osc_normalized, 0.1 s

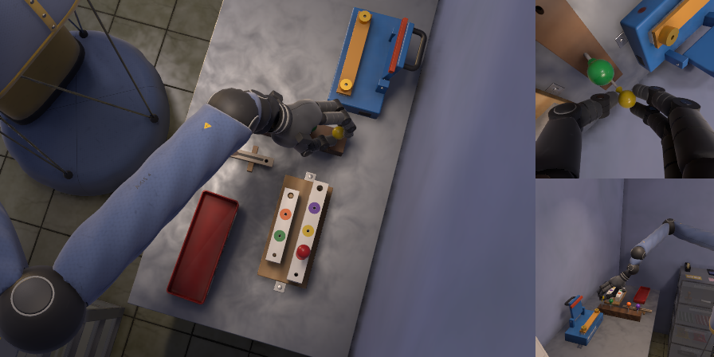R 779 227 887, 51 42 -75, 18 80 57, 18, tips 0 -20 176, 15 21 178, -15 19 178. Base. Camera 871 -127 2225, -11 14 -98, 81 59 -1

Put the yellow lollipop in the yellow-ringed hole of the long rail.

[0.001, -0.001, 0.049, 0.000, 0.000, 0.000, 0.96, 0.000, 0.000, 0.000, 0.000, 0.000, 0.000, 0.000, 0.000, 0.000, 0.000, 0.000, 0.000]
